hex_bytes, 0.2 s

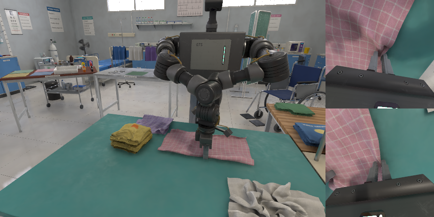R 187 483 660, 7 100 3, -27 5 -96, 12. L 233 483 821, -4 100 -2, 27 3 96, 13. Base. Camera 1277, 0 37 93, 100 0 0

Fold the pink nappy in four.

8017F87FF7FE7FF800EB47FC7EA805800800800E80800800800
